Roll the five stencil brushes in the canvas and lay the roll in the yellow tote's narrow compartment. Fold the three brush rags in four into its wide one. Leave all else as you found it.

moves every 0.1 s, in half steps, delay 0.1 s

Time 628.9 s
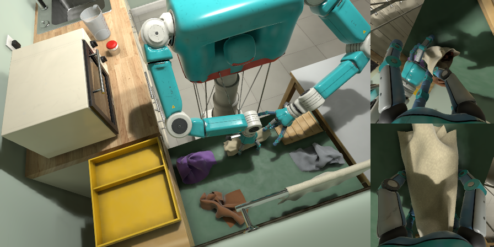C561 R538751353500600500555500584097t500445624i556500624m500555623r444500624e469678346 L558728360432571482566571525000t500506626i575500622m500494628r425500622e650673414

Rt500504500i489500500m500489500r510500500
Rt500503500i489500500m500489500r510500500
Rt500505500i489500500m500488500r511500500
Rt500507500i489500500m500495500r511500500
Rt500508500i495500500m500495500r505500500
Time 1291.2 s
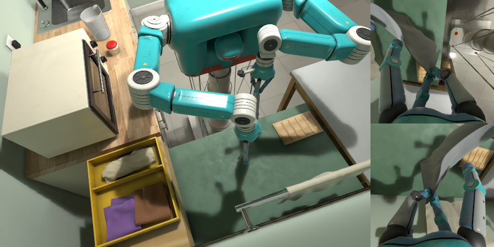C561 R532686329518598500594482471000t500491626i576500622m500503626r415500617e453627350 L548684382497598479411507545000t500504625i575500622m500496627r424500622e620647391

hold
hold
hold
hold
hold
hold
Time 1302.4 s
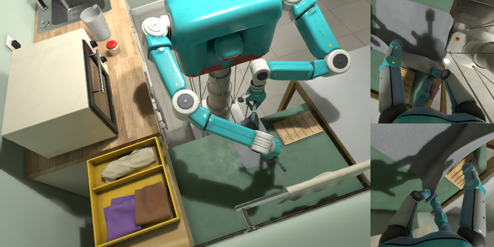C561 R561729333542589517586455523000t500491626i576500622m500503626r415500617e475663355 L546728386498598478402502519000t500503624i575500622m500496627r424500622e618684403

R464504494498500506500 L465504492500488500500
R467506492498500508500 L467506492499488502500
R471508494497500510500 L470510495499488504500e467530507
R471510494497500510500 L470512495499490504500e468540516
R474510495498500508500 L472512496499490502500e468538518
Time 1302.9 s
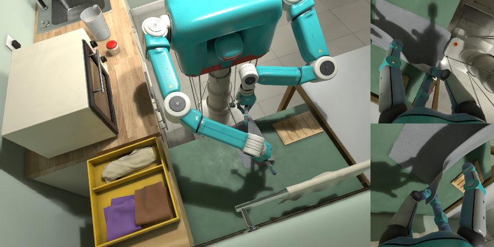C561 R551732330535592515589462524000t500491626i576500622m500503626r415500617e469663353 L536731384499598478400500507000t500503624i575500622m500496627r424500622e608691403

R476512495498500508500 L476512495499490502500e471530514
R476512495498500506500 L478514498499492502500e476522512
R480512496499500504500 L480514498499494502500e479516508
R482514497499500504500 L480514496e482512505
R482516497 L482514497500498500500e482510503
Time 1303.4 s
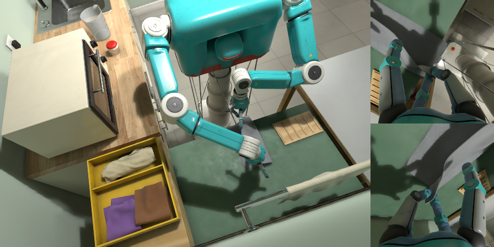C561 R545736329531594514591467524000t500491626i576500622m500503626r415500617e467663353 L530736382499598478400499500000t500503624i575500622m500496627r424500622e601697405

R484514497499500502500 L484514499500498500500
R486514498499500502500 L486514498
R487514496499500502500 L488514499499498502500
R490510497499500502500 L490512499
R496504501
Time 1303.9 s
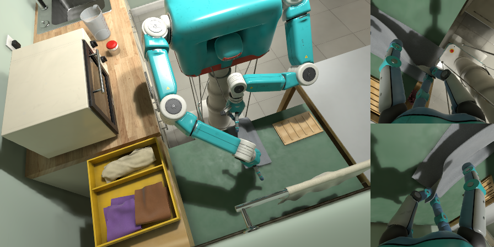C561 R541741327529595513592468524000t500491626i576500622m500503626r415500617e466666353 L527740382499598478400498498000t500503624i575500622m500496627r424500622e598699406

hold
hold
hold
R496500501 L496502501500498500500
R494504500499498502500 L490506499500496500500
R492508500 L486508498500496500500e483512508
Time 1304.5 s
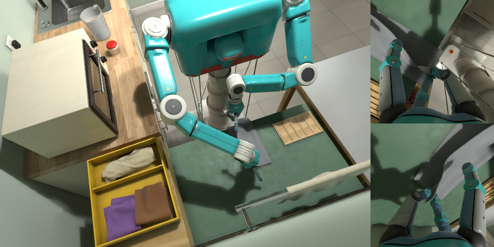C561 R540742327529595513592469525000t500491626i576500622m500503626r415500617e466666354 L526741381499598478400498497000t500503624i575500622m500496627r424500622e596699406

R492510500499498502500 L486510498500496500500e482514511
R490514497499496502500 L487514500500496500500e483512510
R494514498498496501500 L485516500500496500500e483510508
R496514501498498501500 L488516499e485512510
R496514499499498502500 L490514499498498499500e485514514
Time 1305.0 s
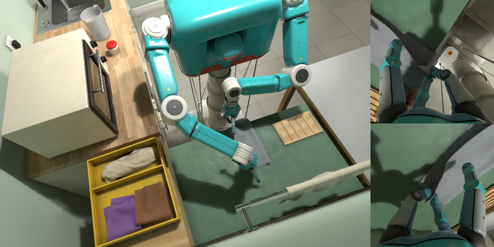C561 R538746327527595513591471528000t500491626i576500622m500503626r415500617e466668354 L522745381500598479400498494000t500503624i575500622m500496627r424500622e592702409

R496514499499496502500 L491512502e487516517
R498510501 L494510500e488514513
R499504502 L496506501e493508508
R500500500499500502500
hold
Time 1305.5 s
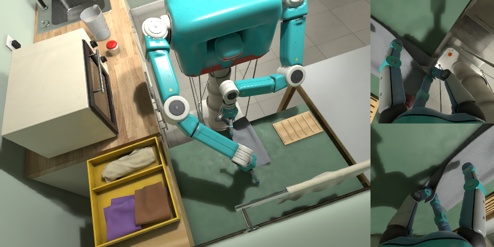C561 R538749326525596514591472530000t500491626i576500622m500503626r415500617e468670355 L520748380500598478400498493000t500503624i575500622m500496627r424500622e589705412

hold
hold
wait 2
Rt500522486i501500499m500470480 Lt500482487i502500499m500530479r498500499
Rt500509492i510500495m500488491r495500496 Lt500496495i510500495m500513490r490500495
Rt500494496i512500493m500510497r492500494 Lt500512498i516500490m500491497r484500490
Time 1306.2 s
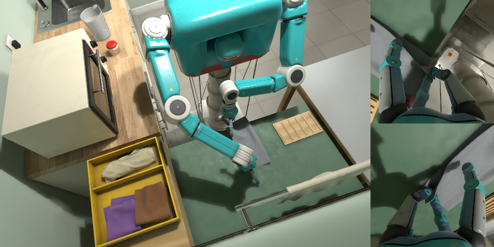C561 R538749326524596514591472530000t500490626i577500621m500502626r414500617e469670355 L520748380500598478400498493000t500503624i578500621m500496627r422500621e589705412

Rt500489498i515500491m500514497r493500495 Lt500517500m500483498
Rt500487499i511500492m500522496r493500494 Lt500518500i511500492m500480497r490500493
R499496502t500491501i510500492m500517499r495500496 Li508500493m500485498r492500493
Rt500497500m500509500 Lt500504500m500493499
Rt500501500 Lt500499500i504500497m500499500
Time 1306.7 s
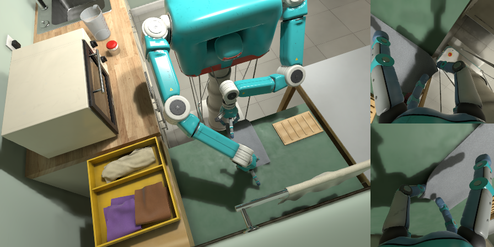C561 R538749326525596514591472530030t500478623i595500609m500521622r404500609e468670355 L520748380500598478400498493031t500522623i595500609m500478623r406500611e589705412

Rt500501500m500500501 Li501500499r497500497
Lt500499500i501500500r497500497
hold
hold
hold
hold
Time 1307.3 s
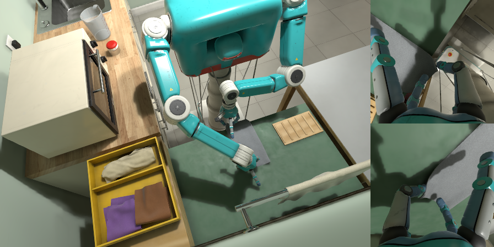C561 R538749326525596514591472530029t500479623i596500608m500521623r404500609e468670355 L520748380500598478400498493028t500521623i596500608m500479623r407500612e589705412

R496498501 L496498501
R490498499 L490500499e486506506
R484500497 L486502498e480510511
R484500497 L484502497e478510510
R486500498 L484502497500500500500e478508510
R484500497 L484502497e478508510
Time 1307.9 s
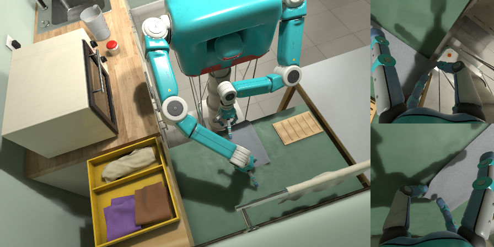C561 R535750326525596514591472530029t500479623i596500608m500521623r404500609e465670355 L517749379500598478400499493028t500521623i596500609m500479623r407500612e585707414

R486492498 L487494500e483506510
R494480500 L493482504e487506509
R498470499 L494472507e490504505
R498470499 L496470507
R498470501 L496470507
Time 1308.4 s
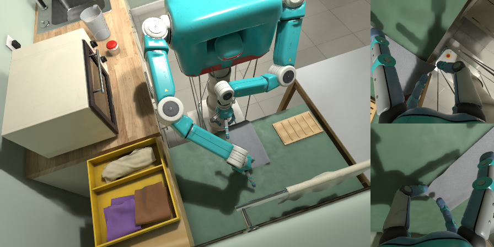C561 R532746325525596513591473530029t500479623i596500608m500521623r404500609e462667353 L514746380500598478400498493028t500521623i596500609m500479623r407500612e581708416

R498470501 L496470507
R498470501 L496470507
R498470501 L496472507
R498476499 L496478507
R499488502 L497488503
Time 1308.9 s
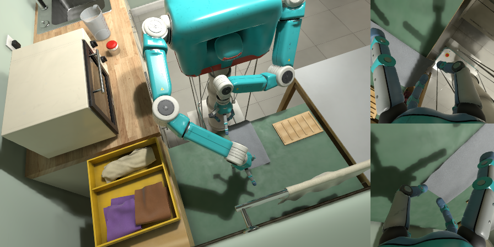C561 R532738325525596513591473530029t500479623i596500608m500521623r404500609e459663352 L513738382500598478400498493028t500521623i596500609m500479623r407500612e579707415

hold
hold
hold
R494492505500508500500t500492500m500508500 L519490508501506498500
R491488508498518499500t500484500m500517500 L539484516502510499500
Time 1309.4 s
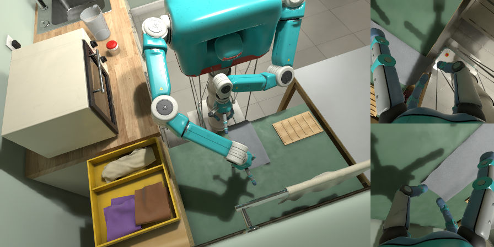C561 R531737325525596513592472527031t500478623i596500608m500522623r404500609e458662351 L515737382500598478400499495028t500521623i596500609m500479623r407500612e580707415

R491486510498522501500t500476500m500524500 L547482516502512499500e548500499
R490486512498522501500t500473500m500528500 L546482515501514498500
R491486510498522501500t500475500m500526500e481478494 L546484515501514498500
R490486512499522502500 L547484516502514499500
R491486516499524502500m500510499 L549482516503514497500
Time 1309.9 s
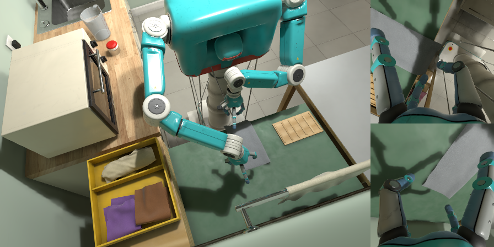C561 R529734327525597505596474508100t500443624i596500608m500556624r404500609e452658350 L528733386498598480400500508028t500521623i596500609m500479623r407500612e593708415

R491486518498526501500 L549482516503516497500
R491488518498526501500 L549482516503516497500
R492490521498528501500 L552484515503516497500e553490505
R493490525498528499500 L554486516502518499500e557486506
R493490525498530499500 L554486516502520499500e565474500
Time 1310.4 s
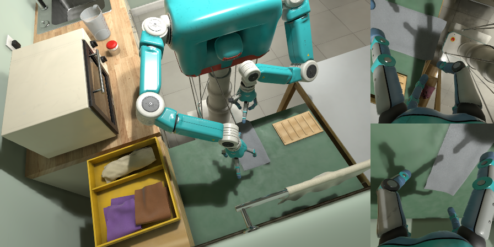C561 R526732332525597496595475483106t500440624i596500608m500560623r404500609e447653349 L542729390498598482403502524028t500521623i596500609m500479623r407500612e608705417

R494492529497532497500 L554488516503522497500e574456490
R495492532497534495500 L554488514503524497500e580440484
R495494538497534495500 L557488512503526497500e579432486
R496496543495536494500 L557488512504526495500e571440498
R497496545496536493500 L555488512503526497500e562456516
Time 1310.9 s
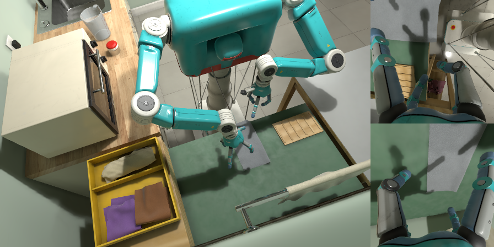C561 R525731341526595484584470455106t500440624i596500608m500560623r404500609e444652349 L558726394498599485411505546028t500521623i596500609m500479623r407500612e629690415

R499494548496536493500 L553490511503528497500e557464525
R500494550498538493500 L553490511503528497500
R501498554496538493500 L554492509504528495500
R502500557492534491500 L551494511506528495500
R502502557488532490500 L547494510505528497500
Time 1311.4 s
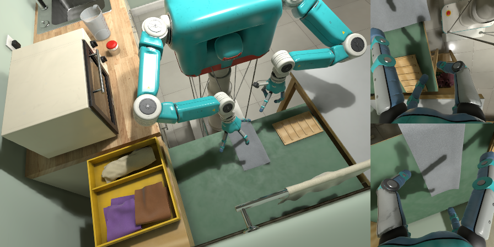C561 R525730355525592471561461431106t500440624i596500608m500560623r404500609e446659350 L573725397497599489427505568028t500521623i596500609m500479623r407500612e643680423

R505506562482530489500e536546511 L548494508503530497500
R509512569479526488500 L548496508504530495500
R511516570477524487500 L544496507504530495500
R511518564477524487500 L538496507504530495500e523478528
R508518550479524488500 L530496505503528497500e517484522
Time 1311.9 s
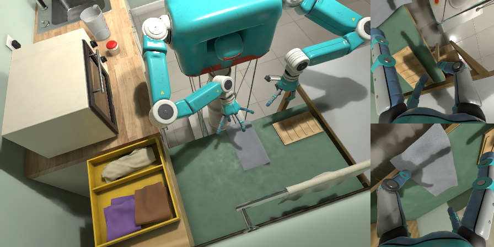C561 R528734372526581447537441428106t500440624i596500608m500560623r404500609e459676356 L585724399499600493450505586028t500521623i596500609m500479623r407500612e652672431

R507520540481520488500 L522498502503526497500e513486514
R506522529482512491500 L516498501503520497500
R505522520485506494500 L511498499502512499500
R504524516487504496500 L508498500501508498500
R502526513487502496500 L506496500501508498500
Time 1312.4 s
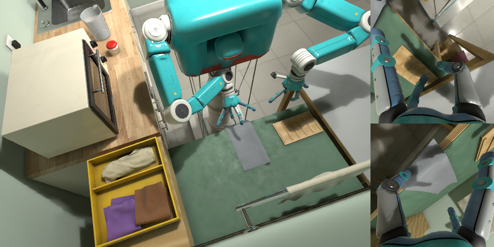C561 R530740379525569432524428435106t500440624i596500608m500560623r404500609e467687364 L589724399500600495465504594028t500521623i596500609m500479623r407500612e654669433

R503528511487500494500e518518518 L506496500501508498500
R502530509489502495500 L504498499501506498500
R502530507488502497500 L504498501500506500500
R500530506488502497500 L502498501500506500500
R500530506490502497500 L502498501501506498500
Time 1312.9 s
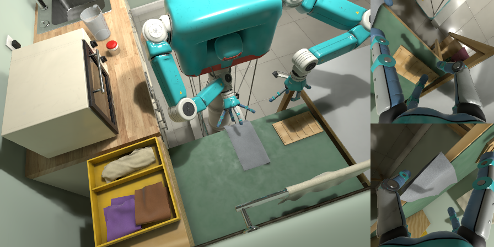C561 R530749381526559424520420444106t500440624i596500608m500560623r404500609e471693370 L591724398500600496472504596028t500521623i596500609m500479623r407500612e655667434

R501528504490500497500 L501498498501506498500
R499516502
hold
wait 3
R500498500
R501498498
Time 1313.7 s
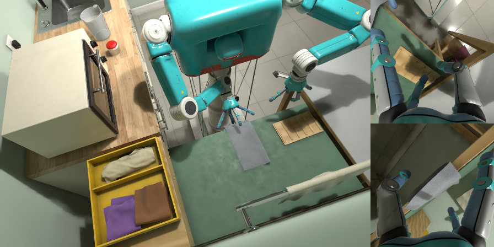C561 R530753381527556422519417447106t500440624i596500608m500560623r404500609e472696372 L591724398501600496474504597028t500521623i596500609m500479623r407500612e655667433

hold
hold
hold
R502498492
R504498485
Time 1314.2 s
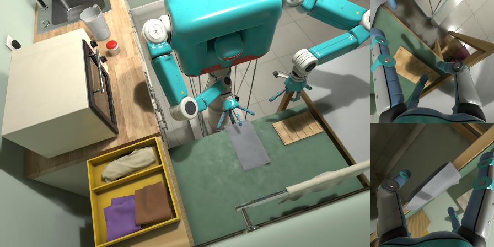C561 R531753380527556422519417447106t500440624i596500608m500560623r404500609e471696372 L591724398501600496474504597028t500521623i596500609m500479623r407500612e655667433

R506498479e503488490
R509498476e503486488
R510498474e498490491
R508498473e498490491
R507498477
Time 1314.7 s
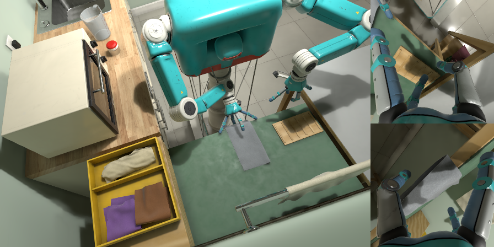C561 R533753372527556422519417447106t500440624i596500608m500560623r404500609e471692369 L591724398501600496474504597028t500521623i596500609m500479623r407500612e655667433

R508498481
hold
R501496498
hold
hold
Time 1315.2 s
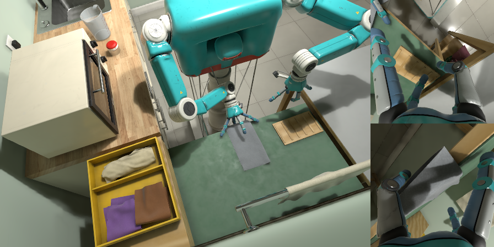C561 R534753370527556422519417447106t500440624i596500608m500560623r404500609e471691368 L591724398501600496474504597028t500521623i596500609m500479623r407500612e655667433

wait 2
R499496504t500506500m500495500
R498494506
R498494506m500495500
R498492508m500495500
R497492510m500495500
R497494510m500495500
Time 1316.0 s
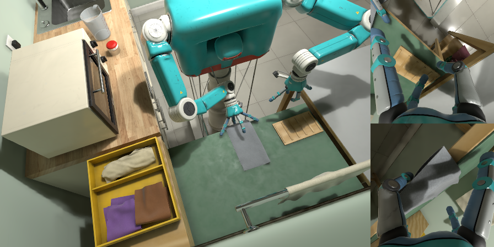C561 R533752372527556422519417447094t500446624i596500608m500554623r404500609e471692368 L591724398501600496474504597028t500521623i596500609m500479623r407500612e655667433

R497494510t500502499m500495500
R497494512502500501500t500503499m500495500
R497492512504500501500t500504500m500495500
R497492510504500501500t500504500m500495500
R497492510m500495500
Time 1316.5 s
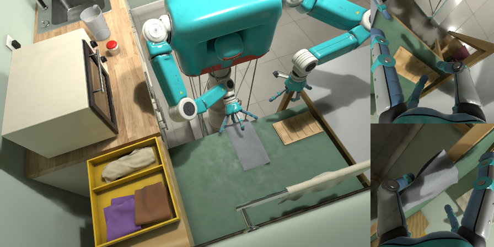C561 R533751374527558423519418446084t500449623i596500608m500547623r404500609e471692369 L591724398501600496474504597028t500521623i596500609m500479623r407500612e655667433

R497490510504502501500t500503500m500495500
R498490508t500503500m500495500
R498492506502500501500t500504500m500495500
R498492506504500501500t500505500m500495500
R498492506504500501500t500505500m500495500
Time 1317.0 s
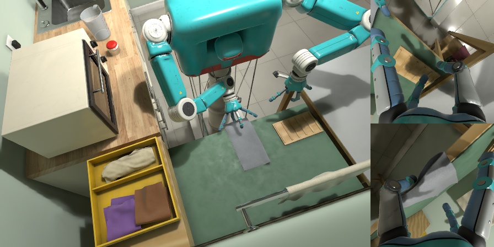C561 R532749376526560424520420443073t500454623i596500608m500540623r404500609e470692368 L591724398501600496474504597028t500521623i596500609m500479623r407500612e655667433

R498494506t500505500m500495500e503494497
R498494506502500501500t500505500m500495500
R498494506504500501500t500505500m500495500
R497494503504500501500t500505500m500495500
R498494506504500501500t500505500m500495500
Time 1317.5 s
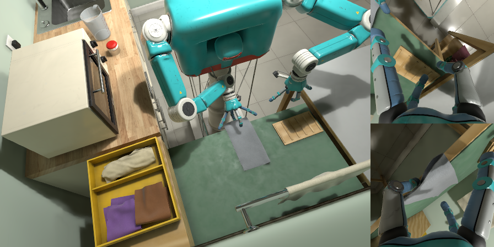C561 R532748378525563426520422441059t500462623i596500608m500534623r404500609e470691368 L591724398501600496474504597028t500521623i596500609m500479623r407500612e655667433

R500496506504500501500t500505500m500495500
R498498506t500505500m500495500
R499500504502500501500t500505500m500495500
R499500504504500501500t500505500m500495500
R499500504504500501500t500505500m500495500
